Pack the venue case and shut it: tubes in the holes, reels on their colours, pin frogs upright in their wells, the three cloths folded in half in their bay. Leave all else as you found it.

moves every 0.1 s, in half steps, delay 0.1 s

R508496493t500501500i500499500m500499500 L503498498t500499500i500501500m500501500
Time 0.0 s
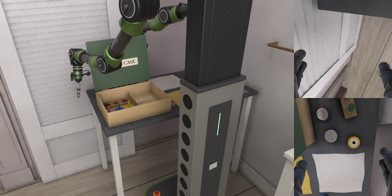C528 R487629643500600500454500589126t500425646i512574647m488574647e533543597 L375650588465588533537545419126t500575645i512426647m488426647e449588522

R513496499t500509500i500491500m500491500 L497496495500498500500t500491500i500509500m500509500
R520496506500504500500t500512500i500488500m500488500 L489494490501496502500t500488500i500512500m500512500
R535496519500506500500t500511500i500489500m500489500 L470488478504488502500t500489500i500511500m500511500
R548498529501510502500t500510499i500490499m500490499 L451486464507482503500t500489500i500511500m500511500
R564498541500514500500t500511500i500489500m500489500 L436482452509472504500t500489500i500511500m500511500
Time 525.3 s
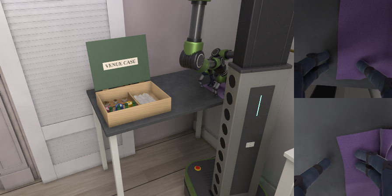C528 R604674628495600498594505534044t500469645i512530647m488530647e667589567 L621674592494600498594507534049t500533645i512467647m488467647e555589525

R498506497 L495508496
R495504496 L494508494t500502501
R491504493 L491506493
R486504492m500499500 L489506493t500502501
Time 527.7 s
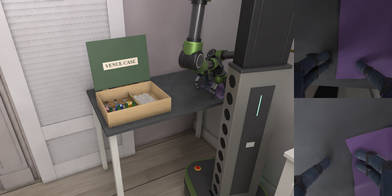C528 R596674624496600498594504535043t500469645i512530646m488527647e664589568 L617674590495600499594505534047t500532645i512467647m488467647e553588521

Rm500500499 Lt500496499
Rm500508501 Lt500497500
R501502497t500498500i500501500m500512501 L494504494t500496500i500501500m500501500
R501496497i500501501 L494498494
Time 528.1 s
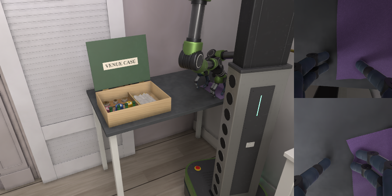C528 R595674624496600499594504534041t500469645i512531646m488522645e664589568 L617674590495600499594506534047t500532645i512467647m488467647e553588521

R501484497 L494488494t500496500
R501464497i500501501m500504501 L497470495t500497500
R507446500 L504452500t500502500
R526440508502498499500m500501500 L518444506500498500500t500504501
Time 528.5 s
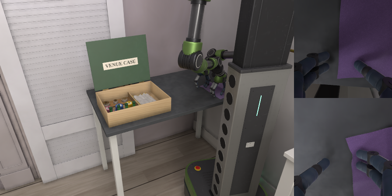C528 R595672624495600498594505534048t500467645i512532647m488531646e665589567 L616672590494600498594507534043t500528645i512467647m488468647e552588520

R545446517 L534446514501498497500
R562458526501496497500 L551456523501496497500t500503500
R572472531500494496500 L562468530502494496500
R577482535501492495500 L568480531502492496500
